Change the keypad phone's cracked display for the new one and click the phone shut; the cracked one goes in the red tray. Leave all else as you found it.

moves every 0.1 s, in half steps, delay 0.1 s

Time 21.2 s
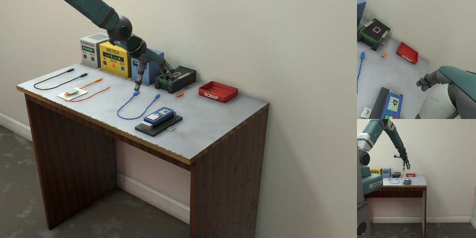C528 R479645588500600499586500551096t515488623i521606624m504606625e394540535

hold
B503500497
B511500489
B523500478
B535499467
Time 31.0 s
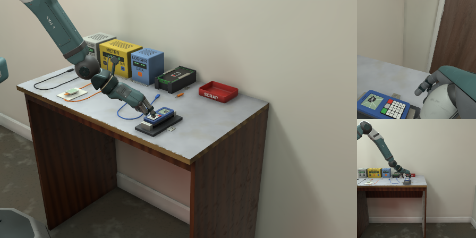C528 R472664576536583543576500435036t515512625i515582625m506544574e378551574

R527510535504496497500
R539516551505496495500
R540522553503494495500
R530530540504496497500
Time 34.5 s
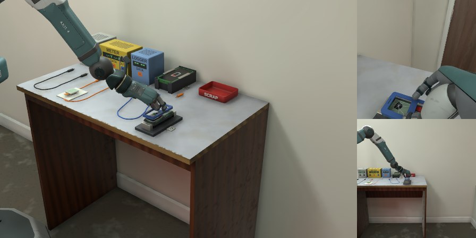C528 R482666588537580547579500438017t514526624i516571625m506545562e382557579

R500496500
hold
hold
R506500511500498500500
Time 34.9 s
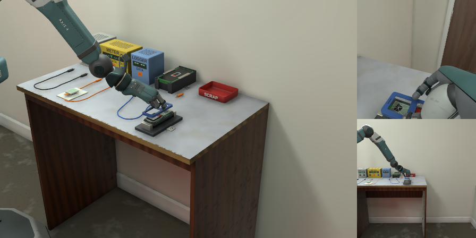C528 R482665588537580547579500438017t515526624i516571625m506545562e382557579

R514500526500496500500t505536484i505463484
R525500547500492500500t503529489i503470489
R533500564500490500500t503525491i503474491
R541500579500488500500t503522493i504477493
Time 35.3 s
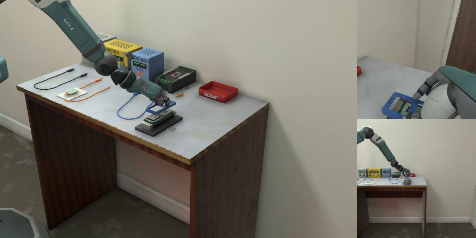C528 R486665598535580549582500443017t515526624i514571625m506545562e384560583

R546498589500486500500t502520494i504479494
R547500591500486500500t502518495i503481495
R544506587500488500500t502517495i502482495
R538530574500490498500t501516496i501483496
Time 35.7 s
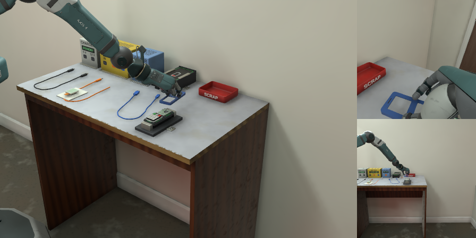C528 R496665617529580552587500451017t515525624i516570625m506545562e388569590

R528554555502492498500i501484496
R514562530t501516496
R505556509t502516496i502485496
R500536500t501513497i501488497
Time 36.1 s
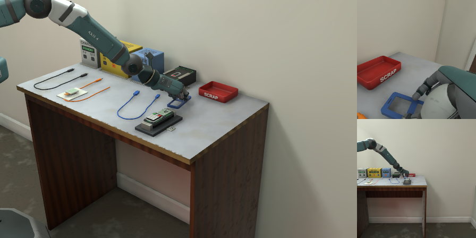C528 R500677625528580553589500454018t515525624i516570625m506545562e392582594

R498518498500500500500t501507498i501493498
R498508498t500506499i500494499
R500506498t500507498i501493498
Rt500509498i501491498
Rt500511498i501489498
hold
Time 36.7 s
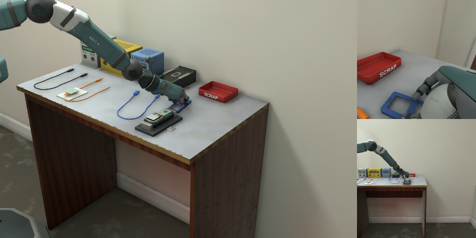C528 R500679625528580553589500454018t516525624i516570625m506545562e392583594

R500502498t499507499i500493499m500500503
R500500498t499499500i499500500m500499506
Rt499493500i499505500m500499510
R500498498t499492500i499507500m500499508
R500490498t499492500i500507500m500500506
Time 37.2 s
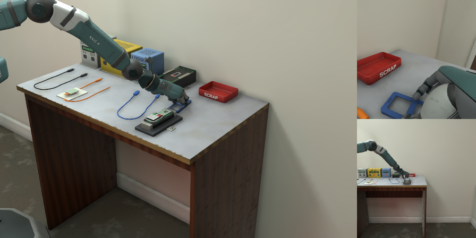C528 R500679625528580553589500454021t516522624i515572625m506543570e392583594

R500476498t500501500i500499500
R497456496t501510499i501491499m500501500
R492440489500502500500t500506500i500495500m500500501
R479446465500504500500i500498500m499500500
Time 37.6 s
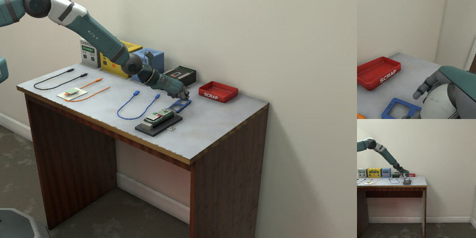C528 R500672624528580553589500454019t516523624i516571625m506544574e391579594

R465462438498506500500t500507499i500493499m500500498
R457480423498508502500t500502500i500497500m500500499
R454492417498510502500t501507498i501492498m500500498
R452498418498510502500t500496501i500503501m500500502
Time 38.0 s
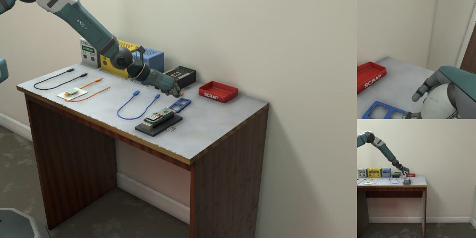C528 R491665608531581550585499448012t516528623i516566625m506544573e386564587

R452498418496510503500i499504501
R452498416496510503500i499505501
R452498418498512502500
R455498419498512502500
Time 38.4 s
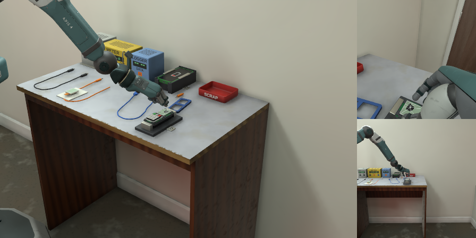C528 R482665592534582546582499442017t515524625i515570626m506544574e382558581

R459498425498512502500
R468498440498510502500
R476500457498506502500
R489500475
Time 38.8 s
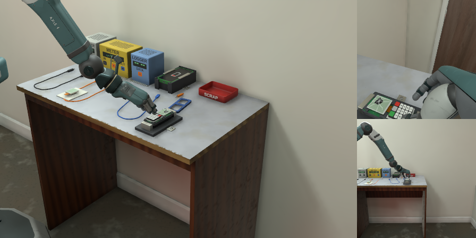C528 R473664577536583543577500436018t515524625i515570625m506544574e378552574

R497500490
hold
hold
R512506513500498500500
R522512527500496500500
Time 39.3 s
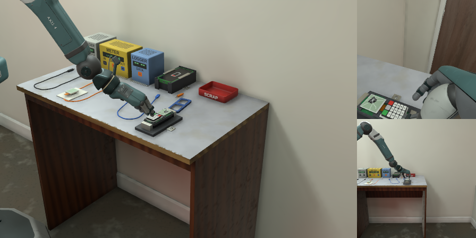C528 R473664576536583542576500435018t515524625i515570625m506544574e379552574

R525522533500494500500
R522528529500494500500
R512524516
R505514503
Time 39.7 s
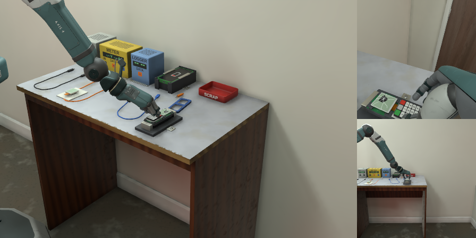C528 R478670583534583544579500439018t515524625i515570625m506544574e383558576

R500504500
hold
hold
Rt500506500i500495500
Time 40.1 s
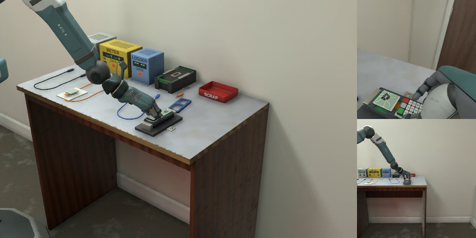C528 R478671583534583544579500439018t515524625i515570625m506544574e383558576

hold
Rt500506500i500495500
Rt500503499i500497499
Rt500507498i501493498m500500498
Rm500500497
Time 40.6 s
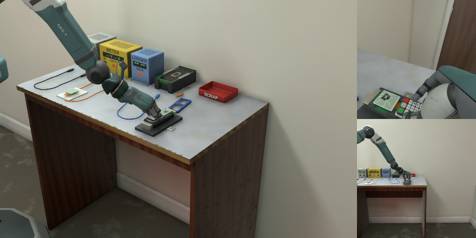C528 R478670583534583544579500439012t516528625i515566625m506544574e383558576

Rt500507498i501493498m500500497
Rt500506499i500495499m500500497
Rt499506499i500494499m500500497
Rt500507498i501493498m500500497
Rt500508498i501492498m500500497
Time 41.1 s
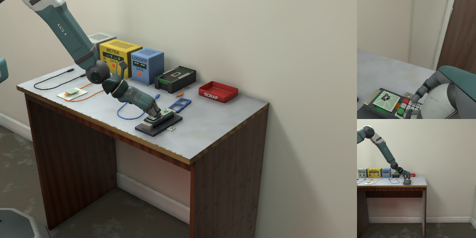C528 R478670583534583544579500439007t516531624i516563625m506544570e383558576

Rt500509497i501491497m500500497
hold
R500502500t500510497i501490497m500500497
R500500500
R500496500
R500494500t500509498i501492498m500501498
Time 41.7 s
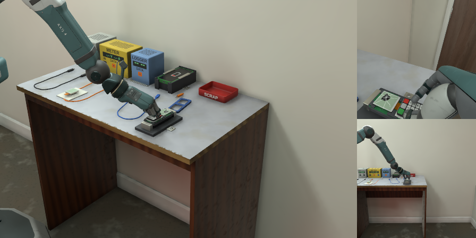C528 R478670583534583544579500439007t516531624i515563625m506544565e383558576

R500492500t500504499i501496499
R500490500t500503499i501497499m500501500
R500488500m500500501
R504484499i500497499
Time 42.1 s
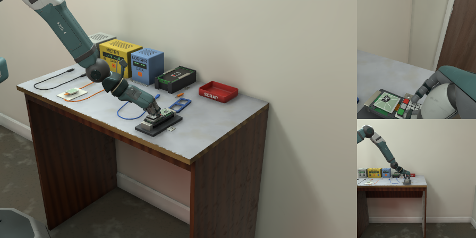C528 R478669583534583544579500439007t516531624i516563625m506545563e382557576

R514478498m500500501
R542482494
R570490493
R590496492
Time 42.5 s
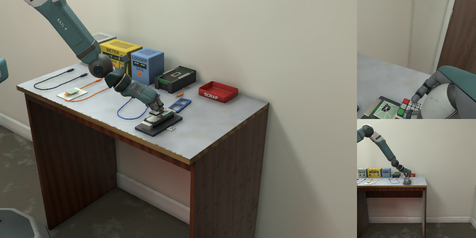C528 R482665582534583544579500439008t516531624i516563625m506545564e382557576

R598502491500502500500t500504499i500496499
R585526490t500505499i501495499
R568552493t500507498i501494498m500500499
R538562495t500508498i501492498
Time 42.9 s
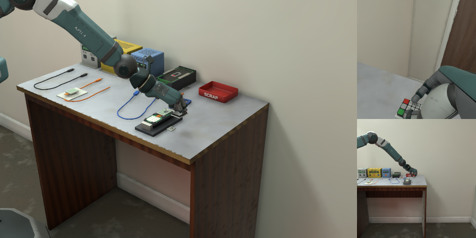C528 R504668581534583544579501438007t515531624i516563625m506545564e391576576

R512558496t501509497i501491497
R501538496t501508498i501492498m500500499
R500518498t500504499i500496499
R500508498t500503499i500497499m500500501
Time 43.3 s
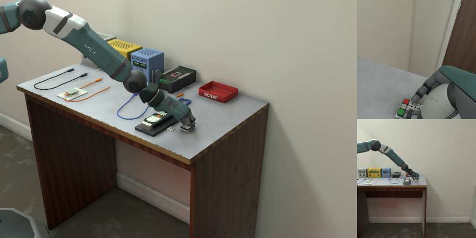C528 R507678580534583544578500438007t515531624i516563625m507545563e394584575

R500502500500500498500
hold
Rm500500501
hold
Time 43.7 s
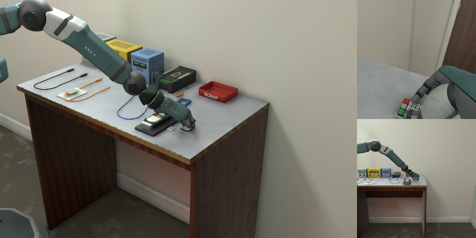C528 R507679580535583543578499438007t515531623i515563625m507545564e394584575

R498500498t500502500i500498500m500500502
R500498498t500497500i500502500m500501504
Rt500495501i500504501m500499505
R500500500t500495501
Rm500500503
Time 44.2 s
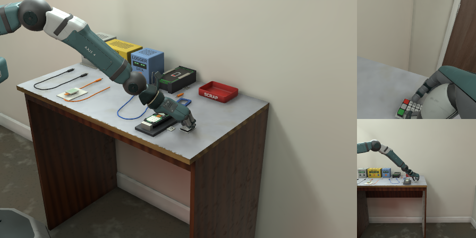C528 R507679580535583543578499438012t515528624i515566625m507544569e394584575

R500498500m500500502
R500488500m500500502
R498474500t500497500i500502500m500500502
R494454501m499500502
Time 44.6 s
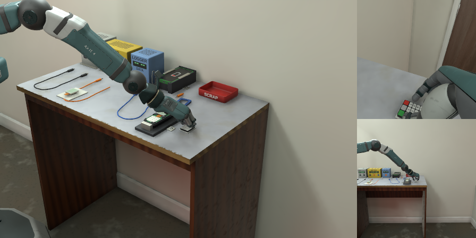C528 R507676580535583543578499438015t515526625i515568626m507544572e393582575

R484440504502500500500m499500502
R453450510504502497500m500500502
R422470517505504495500
R410486518507504495500
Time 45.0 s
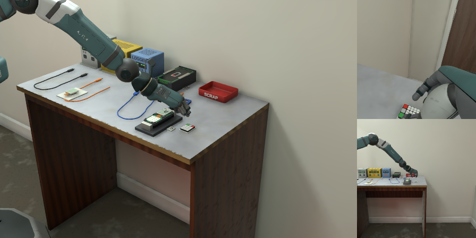C528 R497666582537581545578499437018t515524625i515569626m506544574e388567576

R412496520508502497500
R428502518506502497500
R449502513
R473502508502500500500
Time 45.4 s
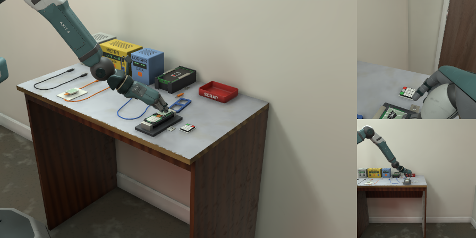C528 R482665585541578548576500435018t515524625i515569626m507544574e382557577

hold
hold
hold
R512504515500498500500
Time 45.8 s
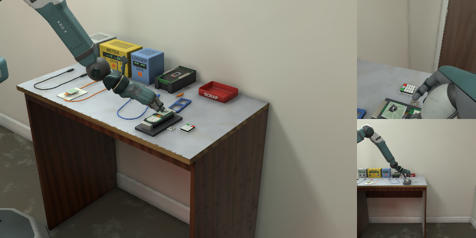C528 R481665586541578548576500435018t515524625i515569626m507544574e382557577

R522512527500496500500
R524522531500494500500
R522526527
R512522516500498500500
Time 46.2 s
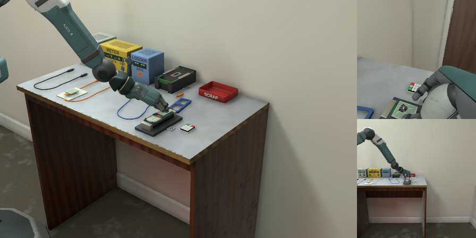C528 R485670592539578549578500438018t515524625i515569626m507544574e385562580

R505514505
hold
R500500500
Rt500506500i500494500
hold
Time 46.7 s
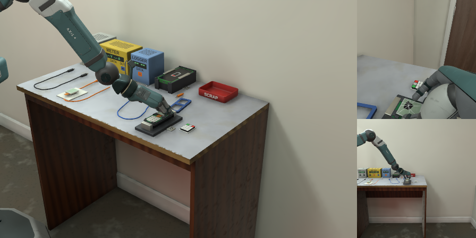C528 R486671593538578549579500438018t515524625i515569626m507544574e386564580

Rt500506500i500493500
Rt500503499i500496499
Rt500509498i501490497m500500497
Rt500510498i501490497
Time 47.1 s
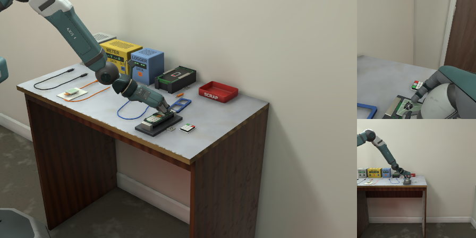C528 R486671593539578549579500438009t516529625i515564626m507544574e386564580

Rt500507498i501492498m500500497
Rt500508498i501491498m500500497
Rt500509497i501490497m500500497
Rt500511497i501489497m500500497
R500502500500500500500m500500497
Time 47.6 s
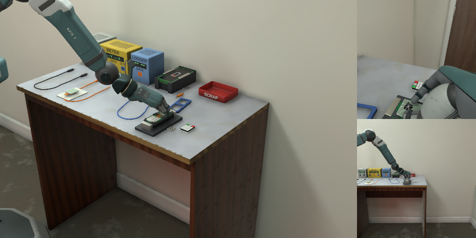C528 R486671593539578549579500438008t516530624i515562626m507544568e386564580

Rm500500497
Rm500500497
hold
R498500500m500500497
R498496500
R500494500t500509498i501491497m500501498
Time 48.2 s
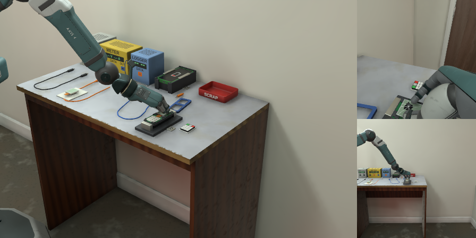C528 R486671593539578549579500438008t516530624i515562626m507544564e386564580

R500492500t500505499i501494498m500501500
R500490500t500504499i501495499m500500502
R500490500i501496499m500499503
R500488500
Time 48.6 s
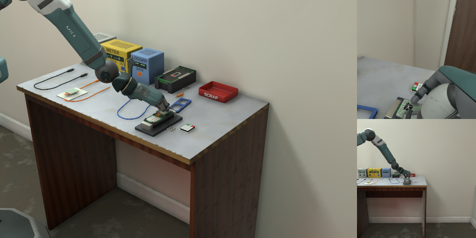C528 R486669593539578549579500438008t515530624i516562626m507544564e385562580

R500482500t500505499m500500502
R500474500
R500470500
R500480500
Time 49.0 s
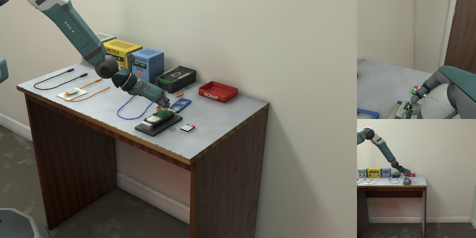C528 R486664593539578549579500438008t515530624i516562626m507544566e383559580

R500492500
hold
hold
B504500502
B514500506
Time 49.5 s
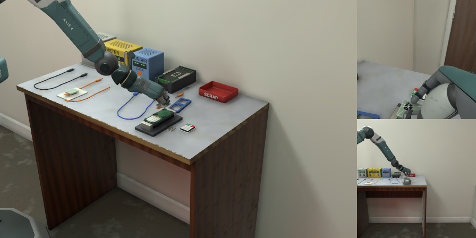C528 R486663593539578549579500438008t515530624i516562626m507544566e383558580

B529500512
B543501517
B553501521
R500500502 B557501522
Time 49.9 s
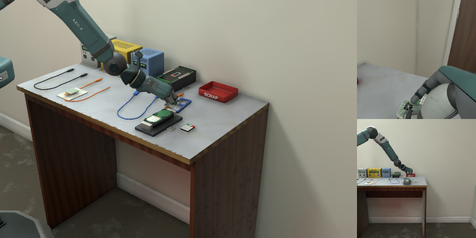C528 R495663593537578551581500441008t515530624i516562626m507544566e393558577

B557501522
B552501520
B543501517
B530500512
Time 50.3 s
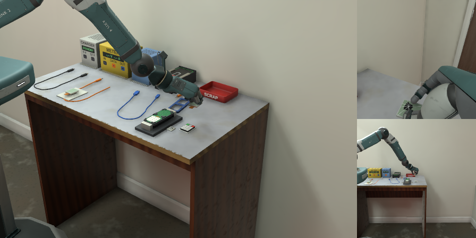C528 R516663594534578553584500446008t515530624i516562626m507544566e414558572

R498498500 B514500505
hold
hold
hold
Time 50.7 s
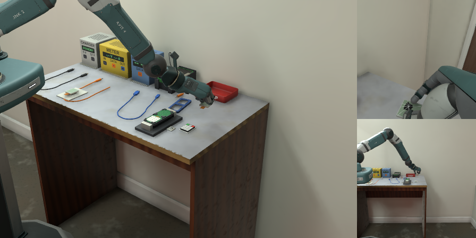C528 R522663595532578554586500448008t515530624i516562626m507544566e421558570

hold
hold
hold
R504500512500498500500
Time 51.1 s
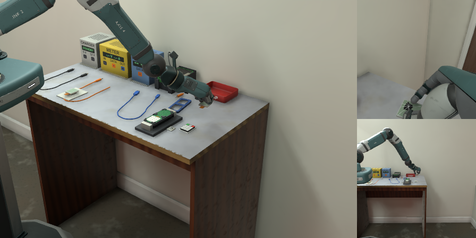C528 R522663595532578554586500448008t515530624i516562626m507544566e421558570

R508500527500496500500
R515500552500492500500
R520500572500490500500
R524500588500488500500
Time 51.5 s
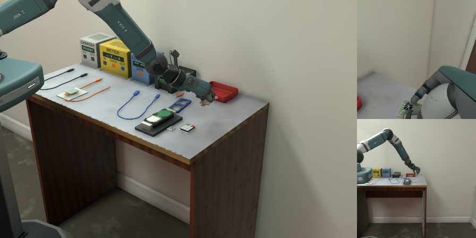C528 R525663603530578555588500452008t515530624i516562626m507544566e423562574

R527498597500486500500
R528498601500486500500i500495498
R528500601500486500500t500506498i500494498
R528500599502488498500t501507498i501493498m500500499
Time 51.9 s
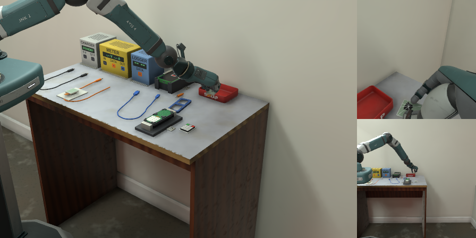C528 R530663621525578557592500460008t515530625i516562626m507544566e424568581

R528500599502488498500t501509498i502492498m500500498
R527506593500488500500t501510497i502491497m500500497
R523514580500490500500t501511497i501489497
R513526549
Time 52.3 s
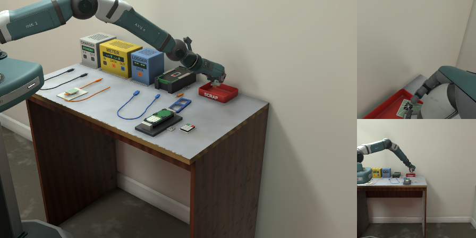C528 R537664645519578559595501470008t515530624i516562625m507544564e427585591

R505532520m500501499
R501520504t501509498i502491497
R500506500t500506498i501494498
Rt500505499i500495499m499499502
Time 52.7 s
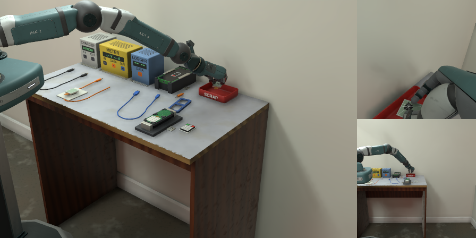C528 R538669649518578560596500471008t515530624i516562626m507545563e428590592

Rm499499503
R500502498
R500512498i501495498m500500502
R500526498
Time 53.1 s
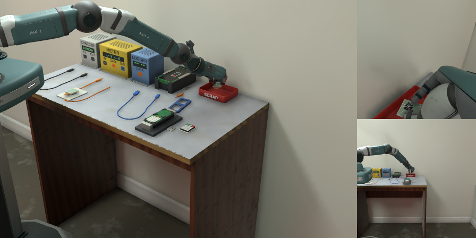C528 R538669649518578560596500471008t515531624i515562626m506544565e428590592

R500536498
R499538496
R499528496
R502516498
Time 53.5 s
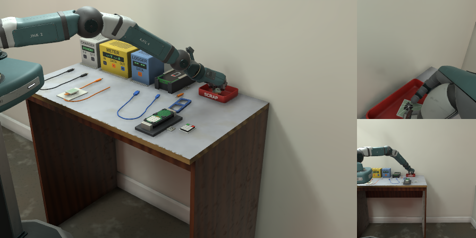C528 R538677649518578560596500471008t515530625i516562625m506544566e428596592

hold
hold
hold
Rt500504499i500496499m500500501
Rt500502499i500499499m500499503
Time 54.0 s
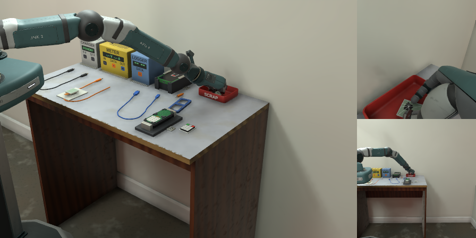C528 R538678648518578560596500471008t515530625i516562625m506544566e429597592

R500498500t500499500i500502500m500499505
Rt500498500i500503500m500500505
Rm500501504
Rm500500502
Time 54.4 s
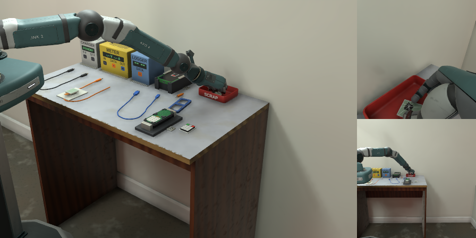C528 R538678648518578560596500471011t515529624i515565625m506544572e429597592

Rt500497500i500502500m500500502
Rm500500502
Rt500498500
hold
R498494500t500497500i499503500
R498484500
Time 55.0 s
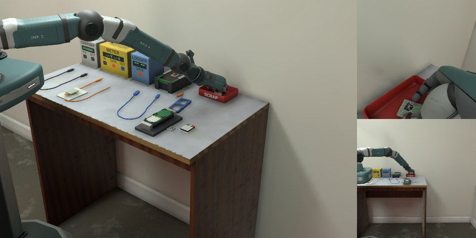C528 R538678648518578560596500471014t515526624i516567625m506544574e429597592

R498464498
R494442497i500501500
R476434487
R444446473
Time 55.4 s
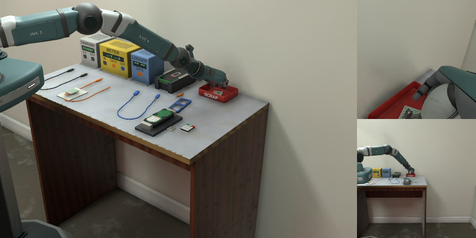C528 R537671648518578560596500471018t515524624i515570625m506544574e428590592

R420466462
R407486456
R403498457
R403502457500500502500
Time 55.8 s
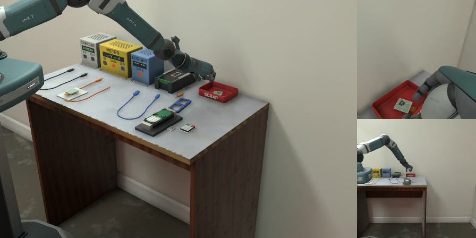C528 R519663639519578560595500470018t515524624i515570625m506544574e420563588

R403502457
R403502457500500502500
R412502462
R427502468
